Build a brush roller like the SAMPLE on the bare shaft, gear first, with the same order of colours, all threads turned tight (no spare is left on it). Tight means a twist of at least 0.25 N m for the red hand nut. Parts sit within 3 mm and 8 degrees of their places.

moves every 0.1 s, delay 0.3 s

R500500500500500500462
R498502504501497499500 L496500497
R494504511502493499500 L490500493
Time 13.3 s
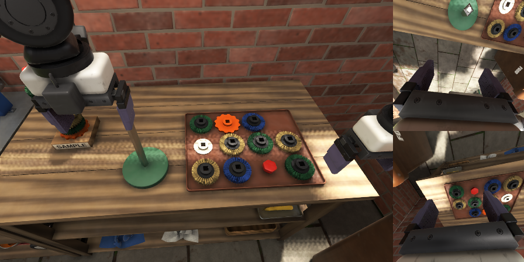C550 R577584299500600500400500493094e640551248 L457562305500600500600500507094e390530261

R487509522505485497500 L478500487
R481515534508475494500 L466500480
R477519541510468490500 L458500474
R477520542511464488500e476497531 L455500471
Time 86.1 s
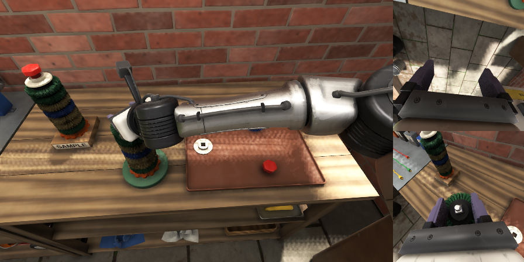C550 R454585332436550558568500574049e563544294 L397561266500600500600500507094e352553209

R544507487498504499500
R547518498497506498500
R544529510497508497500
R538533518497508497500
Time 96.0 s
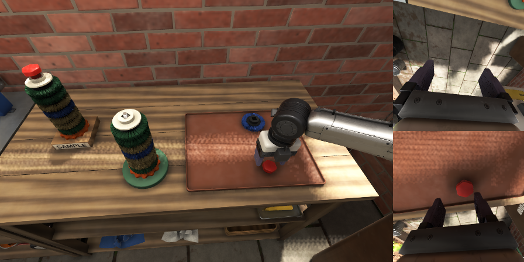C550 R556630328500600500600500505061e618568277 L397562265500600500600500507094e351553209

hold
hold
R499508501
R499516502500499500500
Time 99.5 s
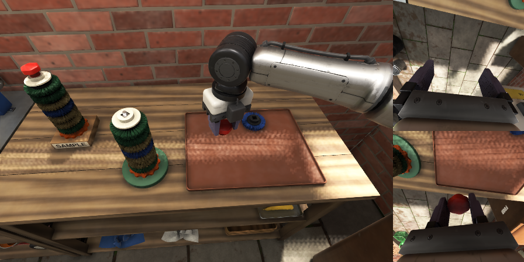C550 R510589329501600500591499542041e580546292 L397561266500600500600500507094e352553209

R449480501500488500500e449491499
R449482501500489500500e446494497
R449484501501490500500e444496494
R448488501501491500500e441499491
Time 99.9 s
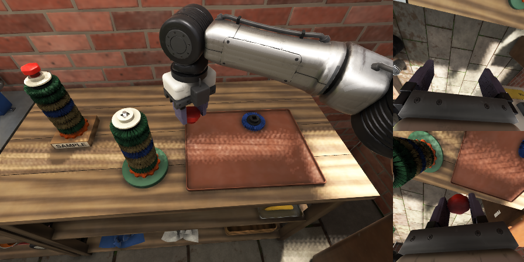C550 R490580330500600500581500559041e559542293 L397561266500600500600500507094e352553209

R451494501501493500500e443502488
R456499500500495500500e447504486
R469503500
R481506501
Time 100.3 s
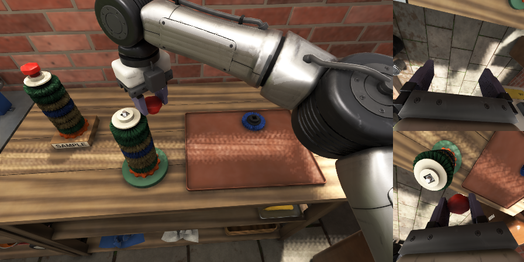C550 R468573330500600500572500570041e535541289 L397560265500600500600500507094e352553209

R492504501
hold
hold
hold
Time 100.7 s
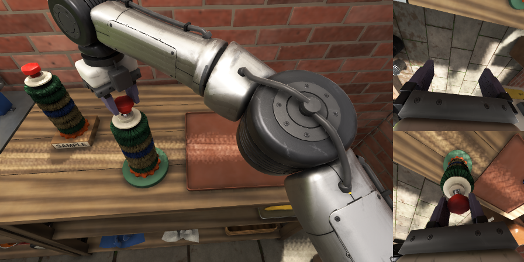C550 R457575330501600499570500572041e523543286 L397561266500600500600500507094e352553209

R500501501
hold
R500502501
R501502500
R501503500
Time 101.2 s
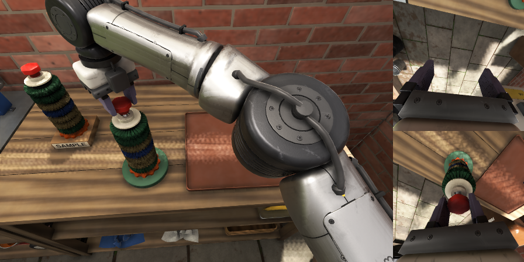C550 R456575330500600500570500572041e523543286 L397561265500600500600500507094e352553209

R500503500
R500503500500505500500
R500503500500515500500
R501502500500527500500
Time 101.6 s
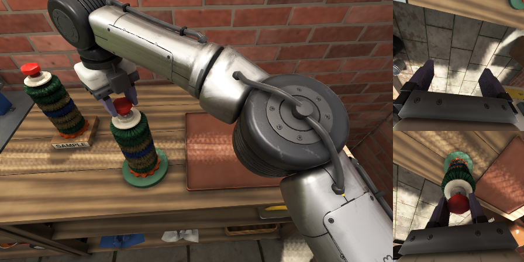C550 R457576330500600500570500572041e523544286 L397561265500600500600500507094e352553209

R501502500500538500500
R501502500500545500500
R501502500500547500500
R500502500500547500500
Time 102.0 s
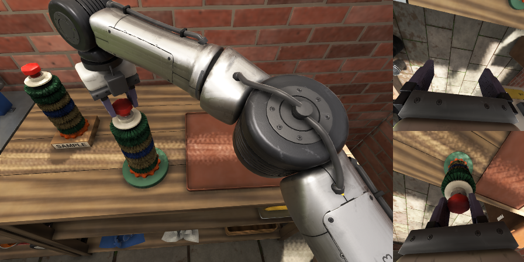C550 R456576330500600500586500551041e524544286 L397561266500600500600500507094e352553209

R500502500500547500500
R500503500500547500500
R500502500500547500500
R500502500500547500500
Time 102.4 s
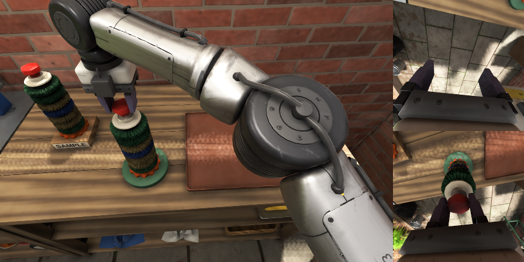C550 R457576330500600500599500486041e524544286 L397561265500600500600500507094e352553209

R500502500500547500500
R500502500500547500500
R499502500501547500500
R499502500501546500500
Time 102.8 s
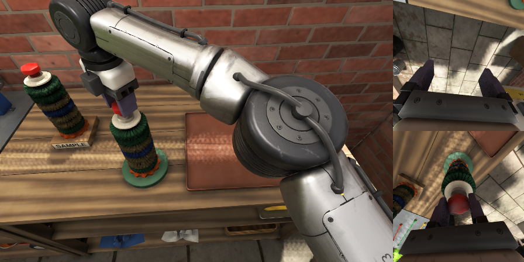C550 R457576330500600500569500428041e524544286 L397561265500600500600500507094e352553209

R499502500500546500500
R499502500500547501500
R499502501501547500500
R499502501501547500500
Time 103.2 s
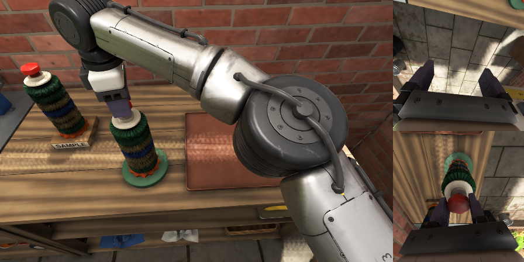C550 R457576330501600500510500401041e524544286 L397561266500600500600500507094e352553209

R499502501501547500500
R499502501501547500500
R499502501501547500500
R499502501501547500500
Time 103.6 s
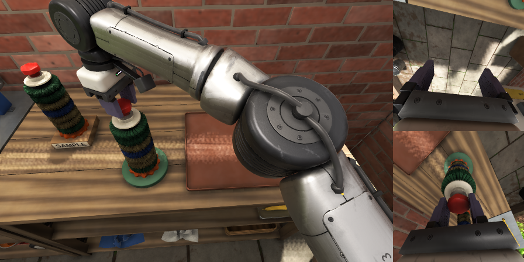C550 R457576330500600500446500416041e524544286 L397561265500600500600500507094e352553209

R500502502501547500500
R500502502501547500500
R500502502501547500500
R500501502500547500500
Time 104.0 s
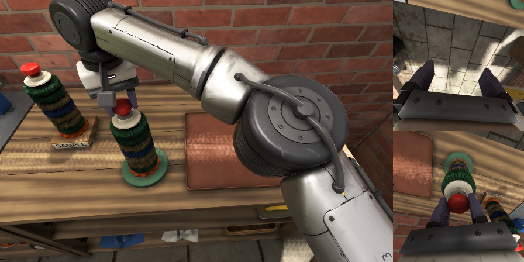C550 R456576330500600500406500467041e524544287 L397561265500600500600500507094e352553209

R500502502500547500500
R500502502500547500500
R501501502500547499500
R501501502500547499500
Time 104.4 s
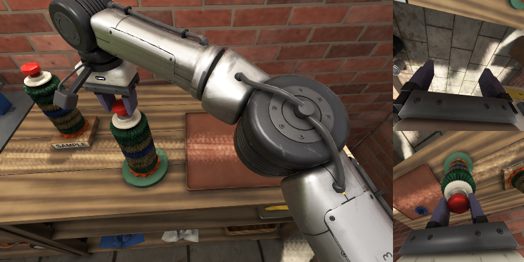C550 R456576330500600500405500533041e524544287 L397561265500600500600500507094e352553209

R501502501500547499500
R501502501500541499500
R501502501500529499500
R501502501500520500500
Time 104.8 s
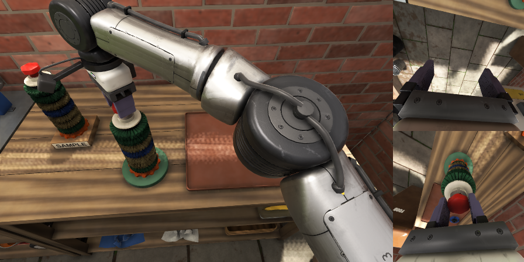C550 R456576330500600500446500584041e524544287 L397561265500600500600500507094e352553209

R501502501500517500500
R501502501500516500500
R501502501500516500500
R501502501500516500500
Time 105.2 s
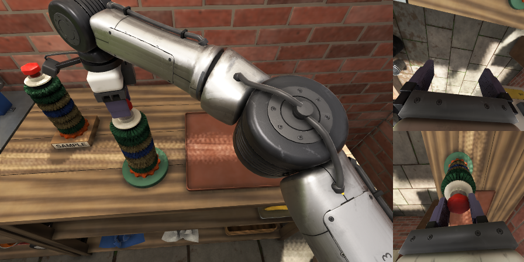C550 R456576330500600500483500598041e524544286 L397561265500600500600500507094e352553209

R501502501500516500500
R501502501500520500500
R501502501500522500500
R501502500500515500500
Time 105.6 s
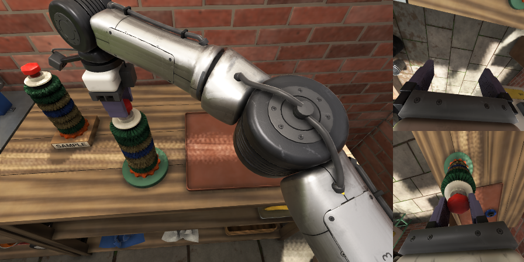C550 R456576330500600500505500600041e524544286 L397561265500600500600500507094e352553209

hold
hold
R501502500500501499500
hold
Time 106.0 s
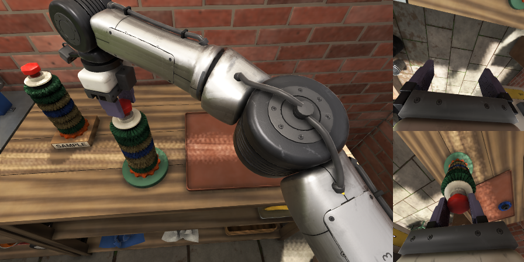C550 R456576330500600500528500596041e524544287 L397561266500600500600500507094e352553209

hold
R500500500500500500500
hold
hold
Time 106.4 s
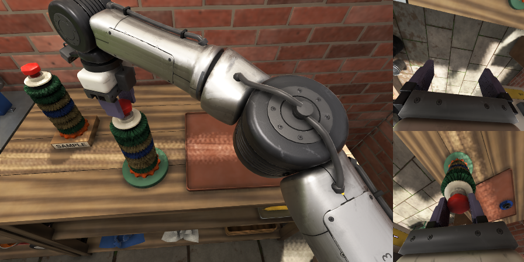C550 R456576330500600500529500596041e524544286 L397561265500600500600500507094e352553209

hold
R500500500500500500512
hold
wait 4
R500500500500499500500
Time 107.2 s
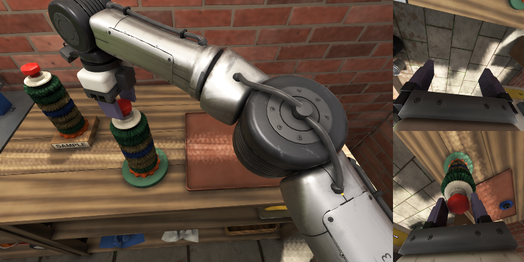C550 R456576330500600500529500596053e524544286 L397561266500600500600500507094e352553209

R501500500500483500500
R501499500500463500500
R501499500500448500500
R500499501500442500500e499501500
R500500500500439500500
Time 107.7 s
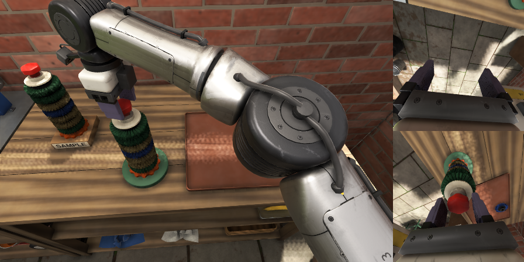C550 R456576330500600500504500600053e524545287 L397561265500600500600500507094e352553209

R500500500500438500500
R500500500500437500500
R500500500500437499500e499501499
R500500500500437499500
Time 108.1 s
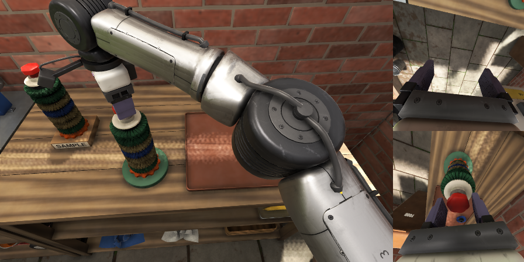C550 R456576330500600500427500568053e524546287 L397561265500600500600500507094e352553209

R500500500500438500500
R500501500500438500500
R500500500500438500500e500500500
R500500500500438500500
